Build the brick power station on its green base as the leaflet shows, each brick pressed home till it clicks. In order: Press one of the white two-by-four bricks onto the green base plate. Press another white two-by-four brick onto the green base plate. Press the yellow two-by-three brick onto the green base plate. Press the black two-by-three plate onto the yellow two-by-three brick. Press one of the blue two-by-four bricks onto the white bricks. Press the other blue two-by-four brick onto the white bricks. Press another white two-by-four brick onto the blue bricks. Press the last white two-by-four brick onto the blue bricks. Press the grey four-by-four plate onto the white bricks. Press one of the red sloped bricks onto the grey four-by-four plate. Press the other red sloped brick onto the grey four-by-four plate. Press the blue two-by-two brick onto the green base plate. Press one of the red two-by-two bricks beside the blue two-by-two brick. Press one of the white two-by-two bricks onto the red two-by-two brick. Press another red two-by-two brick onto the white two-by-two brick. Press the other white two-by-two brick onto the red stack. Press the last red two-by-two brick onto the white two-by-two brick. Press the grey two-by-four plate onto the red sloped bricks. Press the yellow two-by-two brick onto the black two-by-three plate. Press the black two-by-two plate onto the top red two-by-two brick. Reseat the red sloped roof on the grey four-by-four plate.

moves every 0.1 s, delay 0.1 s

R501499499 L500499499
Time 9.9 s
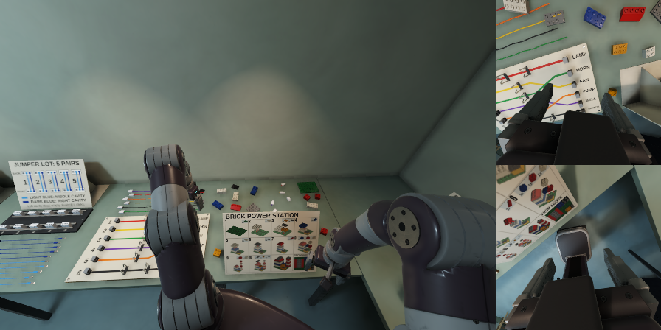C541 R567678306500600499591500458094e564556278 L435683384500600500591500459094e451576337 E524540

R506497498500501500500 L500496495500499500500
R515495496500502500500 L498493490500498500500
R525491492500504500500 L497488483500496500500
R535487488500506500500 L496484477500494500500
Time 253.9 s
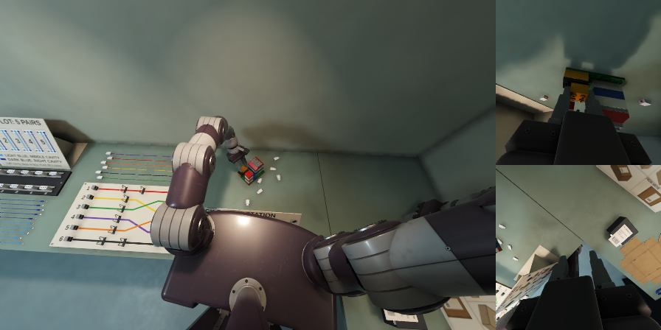C560 R617638272500600500574500433042e567536255 L497724369532588465574500568030e472618347 E512560

hold
hold
hold
L500505499
L500509499
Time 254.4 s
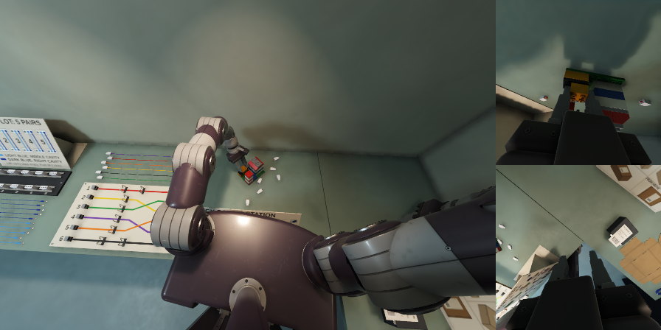C560 R617638272500600500574500433042e567536255 L497724369532588464574500568030e472619348 E512560

L500509499
L500510499
hold
L500509499
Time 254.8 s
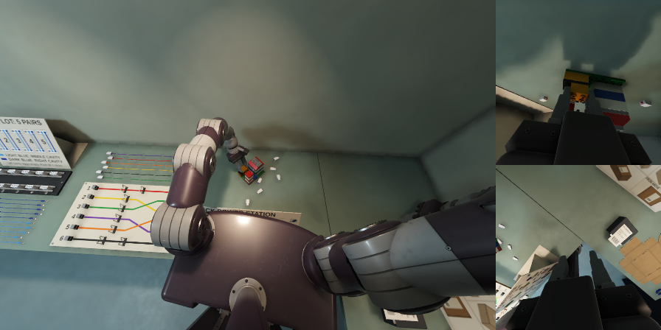C560 R617638272500600500574500433042e567536256 L497725370533588464574500568030e472621349 E512560

L500505499
L500501499
hold
hold
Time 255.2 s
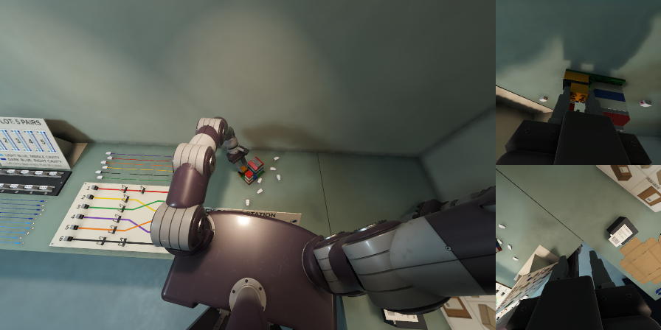C560 R617638272500600500574500433042e567536255 L497725369533588464574500568030e472619347 E512560

hold
L499500498500500500510
L499500498500500500508
L500500499
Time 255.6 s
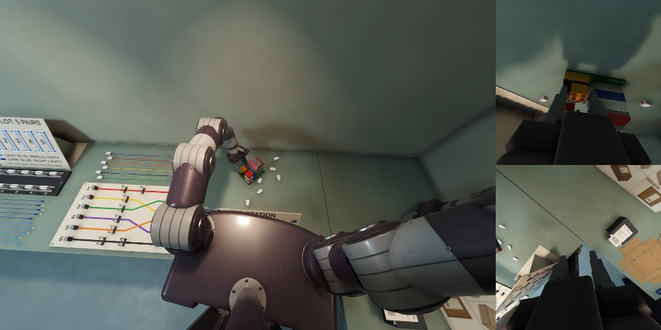C560 R617638272500600500574500433042e567536255 L496725369533587464574500568040e472619347 E512560

hold
L499497499
L499489499
L497480500501501501500
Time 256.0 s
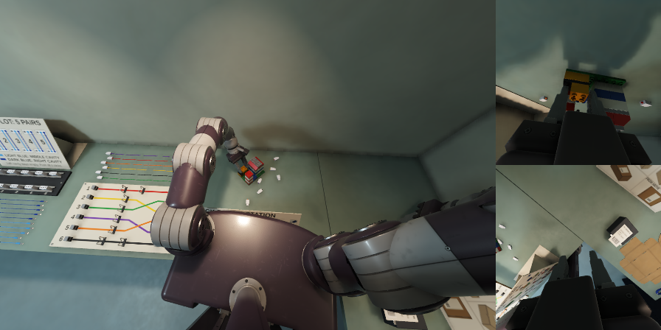C560 R617638272500600500574500433042e567536255 L496723368533588465574500568038e472617347 E512560

L483480503502506502500
L468486506503512503500
L458493509505515504500
L452497510506517504500
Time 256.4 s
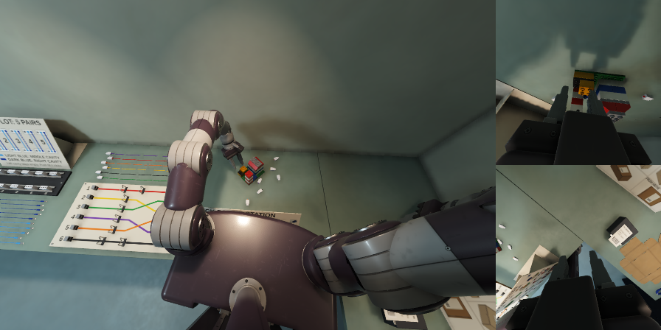C560 R617638272500600500574500433042e567536255 L487717371526590465581500558038e470611348 E512560

L451499511506518504500
L451500511507518504500
L451501511508518504500
L451501512507518503500
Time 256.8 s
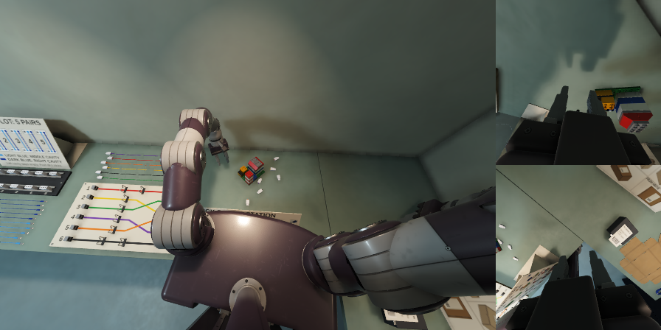C560 R617638272500600500574500433042e567536255 L463717376511595470595499532038e459610348 E512560

L452501513507518503500
L452501512508518503500
L452502511508518502500
L452502512508518501500
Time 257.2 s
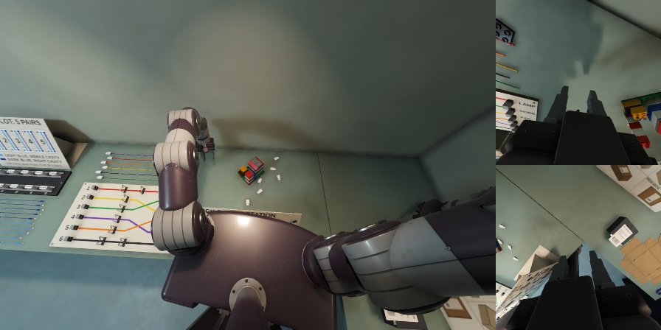C560 R617638272500600500574500433042e567536255 L443718382502598479600499506038e450611347 E512560

L452503512508518501500
L453504512508518500500
L453504513508518499500
L454506513508517499500
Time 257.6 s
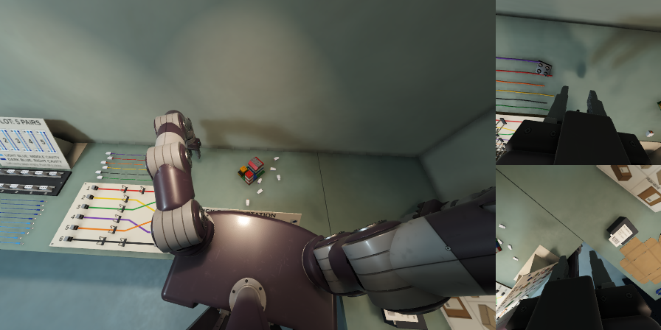C560 R617638272500600500574500433042e567536255 L425719387499599489598499482038e442613346 E512560

L460508511507515499500
L467510508506513500500
L478510505505509500500
L489508502
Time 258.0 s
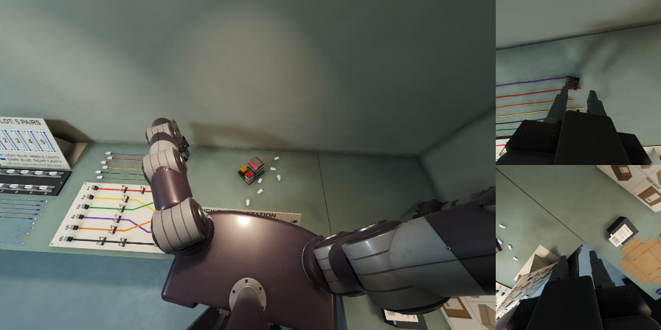C560 R618638272500600500574500433042e568536255 L408724391500600499592499460038e431624342 E512560

L496504501501501500500
hold
hold
L500499499
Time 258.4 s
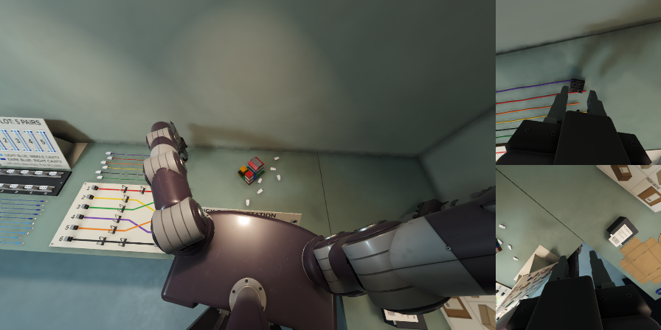C560 R618638272500600500574500433042e568536255 L407725392500600499591499459038e431626341 E512560

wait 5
L501499499
hold
hold
hold
L499507498500500500503
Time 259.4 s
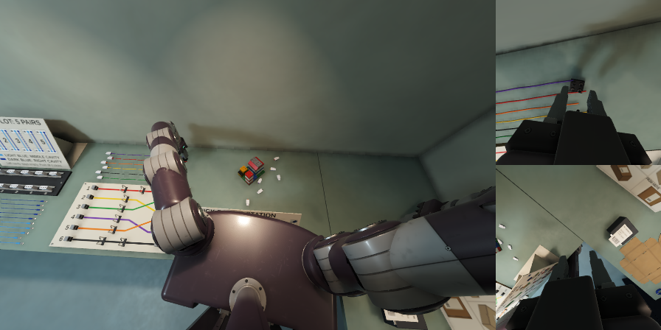C560 R618638272500600500574500433042e568536255 L407725392500600499591500459038e431626342 E512560

L498516497
L498519497
L498517498
L499512499
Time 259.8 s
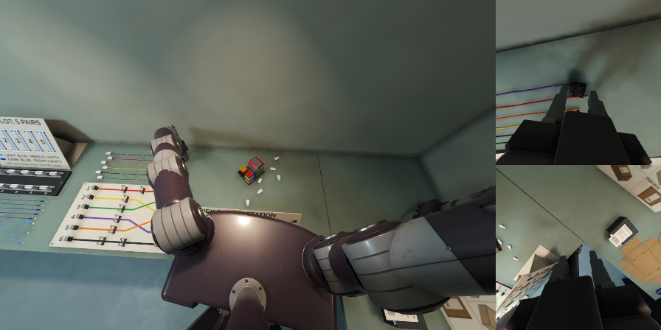C560 R618638272500600500574500433042e568536255 L406733391500600499591499459041e431637339 E512560

L500506499
L501502499
hold
hold
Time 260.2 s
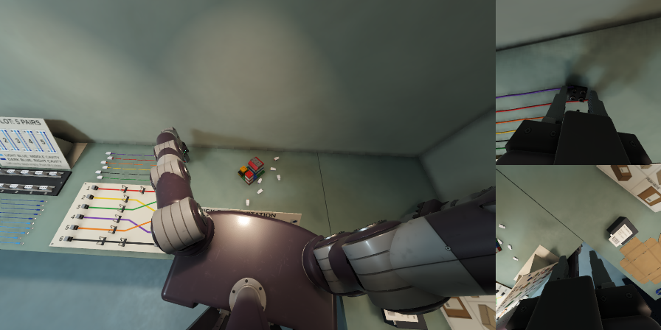C560 R618638272500600500574500433042e568536255 L406735391500600499591500459041e431640339 E512560

hold
L500499499501500500460
hold
hold
hold
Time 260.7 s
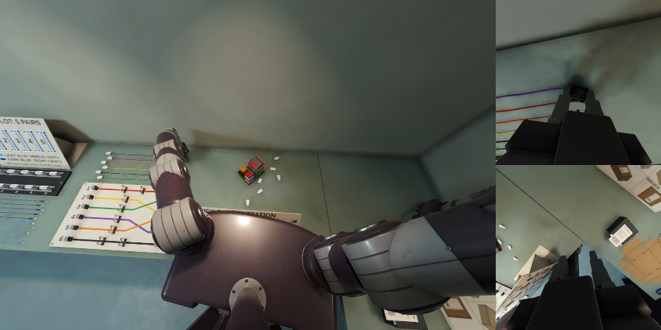C560 R618638272500600500574500433042e568536255 L406735391500600500591500459031e431639339 E512560

L502499499
L506498499
L511498498
L516497498
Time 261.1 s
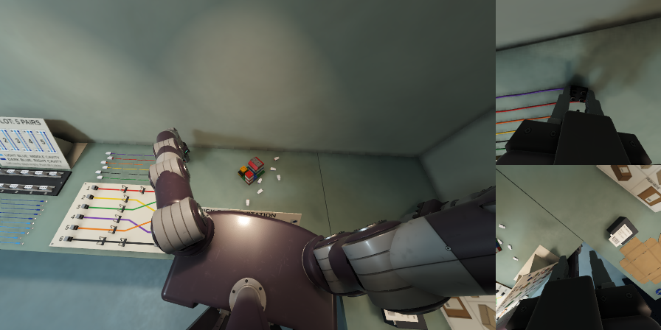C560 R618638272500600500574500433042e568536255 L408735391500600500591500460031e432638339 E512560

L519497498
L519496498
L519493497499501500500
L516487495499502500500
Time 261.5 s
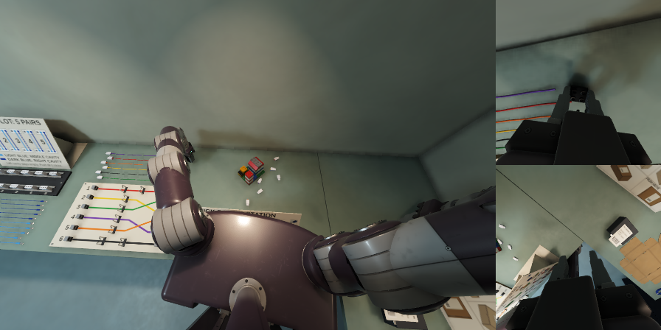C560 R617638272500600500574500433042e568536255 L416734391500600500591500459031e435631342 E512560

L520481492500503500500
L529477487500504500500
L537475483499505500500
L541475482499505499500
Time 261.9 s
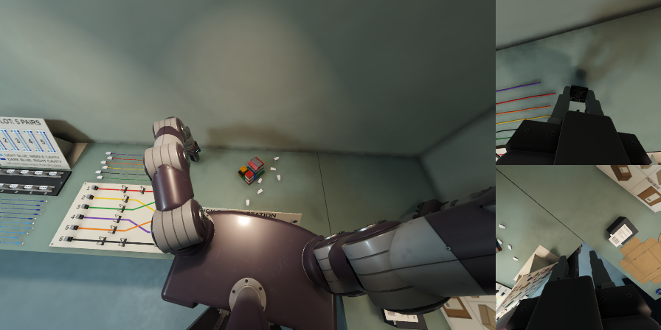C560 R618638272500600500574500433042e568536255 L429724386499600500589501454031e442612344 E512560

L542478482499505499500
L543480482499506499500
L543482482499506499500
L544483481499506499500
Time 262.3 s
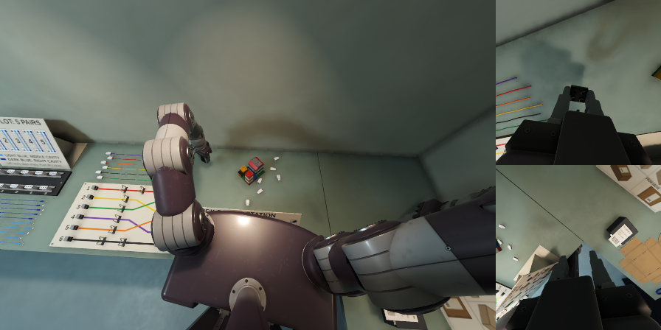C560 R617638272500600500574500433042e567536255 L448716378499600500585501447031e453598343 E512560

L544484481500506499500
L544485481500506500500
L545486481499506500500
L545487481499506499500
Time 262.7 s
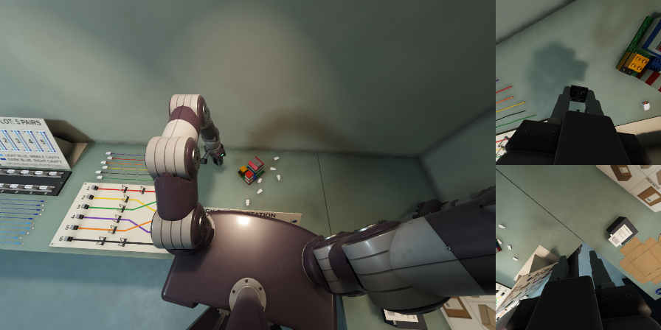C560 R617638272500600500574500433042e567536255 L467709370499600500579501439031e467589340 E512560

L545489482499507499500
L545490481499506499500
L546491481500506499500
L546493481500506499500
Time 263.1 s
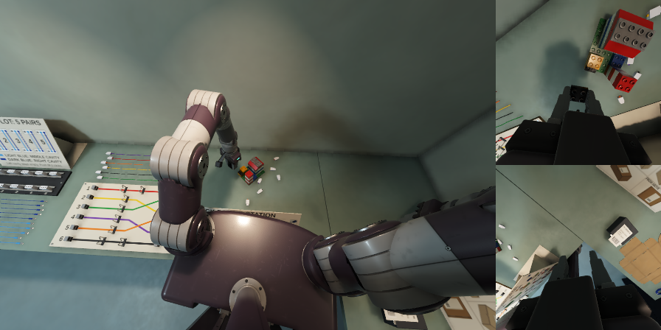C560 R617638272500600500574500433042e567536255 L487705362499600500573501432031e480583334 E512560

L543497482499506499500
L538501484499506499500
L528504489500504499500
L515507494500502499500
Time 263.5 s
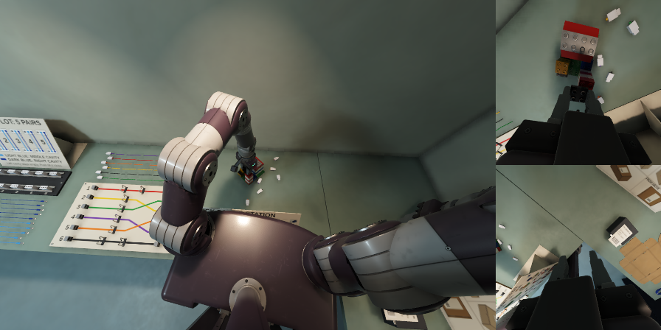C560 R617638272500600500574500433042e567536255 L503705356499600500568501426031e491583330 E512560

L506506498
L501503499
hold
hold
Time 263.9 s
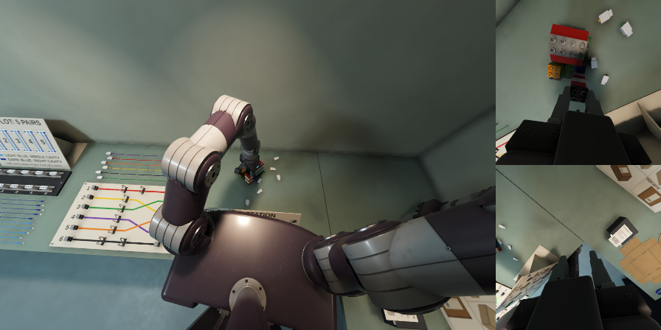C560 R617638272500600500574500433042e567536255 L505707355500600500567500426031e493585330 E512560

L499499500
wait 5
L498499499
hold
hold
